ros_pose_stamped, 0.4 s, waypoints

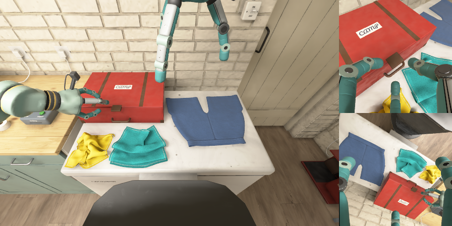R 382 -24 466, 0 0 -100, 0 100 0, 142, tips 0 -82 147, 71 41 147, -71 41 147. L 518 279 198, 60 -48 -64, -27 -88 40, 49, tips 0 33 147, 28 -16 146, -28 -16 146. Base. Head 0 48. Camera 104 2 603, 67 0 -75, 0 -100 0
right_pose: {position: {x: 0.3825, y: -0.0238, z: 0.4664}, orientation: {x: 0.000, y: -1.000, z: 0.001, w: 0.001}}
right_gripper: {position: 0.1421}
right_thumb: {thumb_x: 0.0000, thumb_y: -0.0818, thumb_z: 0.1467}
right_index: {index_x: 0.0707, index_y: 0.0408, index_z: 0.1467}
right_middle: {middle_x: -0.0707, middle_y: 0.0408, middle_z: 0.1467}
left_pose: {position: {x: 0.5179, y: 0.2791, z: 0.1980}, orientation: {x: 0.905, y: -0.058, z: 0.345, w: 0.243}}
left_gripper: {position: 0.0494}
left_thumb: {thumb_x: 0.0000, thumb_y: 0.0331, thumb_z: 0.1467}
left_index: {index_x: 0.0281, index_y: -0.0164, index_z: 0.1465}
left_middle: {middle_x: -0.0280, middle_y: -0.0164, middle_z: 0.1465}
base: {forward: 0.0000, left: 0.0000, turn_left: 0.000}
head: {pan: 0.001, tilt: 0.839}

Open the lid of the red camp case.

right_pose: {position: {x: 0.3826, y: -0.0238, z: 0.4663}, orientation: {x: 0.000, y: -1.000, z: 0.001, w: 0.001}}
left_pose: {position: {x: 0.5236, y: 0.2595, z: 0.1549}, orientation: {x: 0.863, y: -0.070, z: 0.408, w: 0.288}}
left_gripper: {position: 0.0498}
left_thumb: {thumb_x: 0.0000, thumb_y: 0.0330, thumb_z: 0.1462}
left_index: {index_x: 0.0281, index_y: -0.0162, index_z: 0.1463}
left_middle: {middle_x: -0.0281, middle_y: -0.0162, middle_z: 0.1463}
base: {forward: 0.0001, left: 0.0001, turn_left: 0.000}
